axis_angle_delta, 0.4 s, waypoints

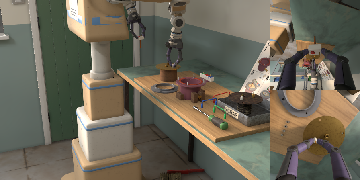R 395 -52 112, -4 8 -100, -45 89 9, 5, tips 0 -11 145, 0 11 147. L 332 270 218, 13 -47 -88, 97 26 0, 31, tips 0 24 146, 0 -23 146. Base. Camera -440 -1599 591, 34 88 -34, 93 -37 -1

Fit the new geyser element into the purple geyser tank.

right position: 0.1 0.0 1.6; rotation: 0.88 0.47 0.03 1.6; gripper: 0.0; thumb: 0.0 2.3 -1.3; index: 0.0 -3.4 -2.3
left position: 0.0 0.0 0.0; gripper: 1.6; thumb: 0.0 -1.2 -0.4; index: 0.0 1.6 -0.6
base: 0.0 0.0 0.0
